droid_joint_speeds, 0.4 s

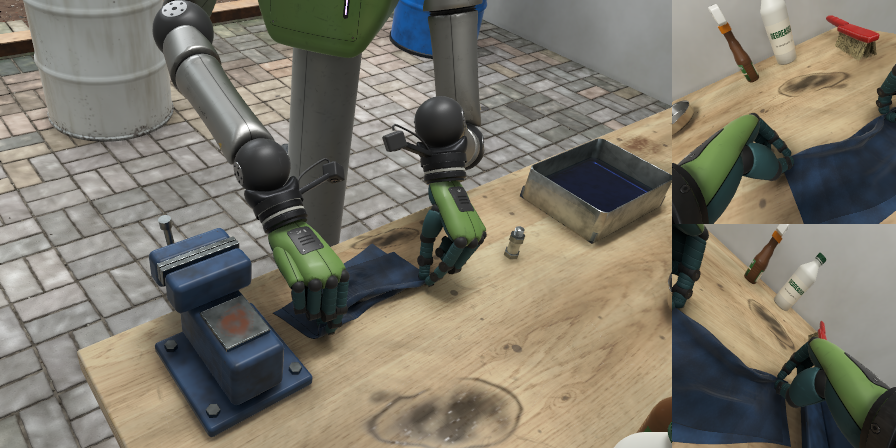R joints 71 -12 -84 37 74 -26 -7, 687 232 921, 22 21 -95, 56 77 30, 0, tips 16 40 123, 16 55 124, 6 45 63, -10 43 56, -22 42 51. L joints 13 17 1 115 -4 -92 58, 544 342 924, 26 -18 -95, -59 -81 -1, 0, tips 15 -39 125, 16 -53 126, 7 -44 64, -10 -43 56, -22 -41 51. Camera 1224 361 1518, -77 -19 -62, -30 95 9

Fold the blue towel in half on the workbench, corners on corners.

[0.00, -0.02, 0.02, -0.04, 0.03, 0.00, -0.05, 0.70, -0.004, -0.091, 0.013, -0.009, 0.089, 0.013, 0.000, -0.003, 0.024, 0.001, -0.007, 0.018, 0.002, -0.006, 0.018, 0.00, 0.00, 0.00, 0.00, 0.00, 0.00, 0.00, 0.83, 0.000, 0.059, 0.007, -0.007, -0.059, 0.005, -0.002, 0.003, 0.023, 0.001, 0.004, 0.014, -0.001, 0.003, 0.014]
